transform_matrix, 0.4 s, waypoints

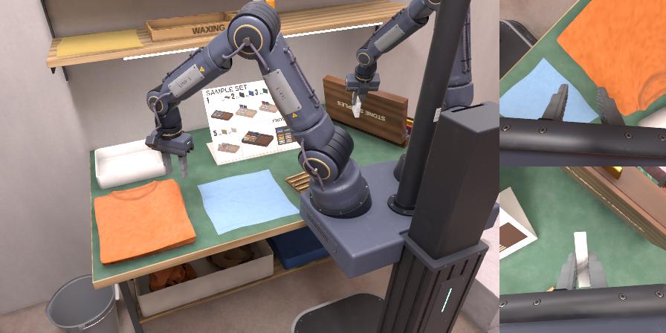R 469 -184 1047, 34 -16 -93, -43 -90 0, 14. L 301 541 1032, 0 0 -100, 71 71 0, 40. Base. Camera -602 639 1614, 79 -28 -55, -36 -93 -4
right matrix: 0.837 -0.427 0.341 0.469 -0.397 -0.904 -0.159 -0.184 0.376 -0.003 -0.926 1.047; gripper: 0.014
left matrix: -0.705 0.709 0.003 0.301 0.709 0.705 0.004 0.541 0.001 0.005 -1.000 1.032; gripper: 0.040
base: 0.000 0.000 0.000

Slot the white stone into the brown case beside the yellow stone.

right matrix: 0.892 -0.271 0.363 0.465 -0.250 -0.963 -0.104 -0.239 0.377 0.001 -0.926 1.122; gripper: 0.000
left matrix: -0.705 0.709 0.003 0.301 0.709 0.705 0.005 0.541 0.001 0.006 -1.000 1.032
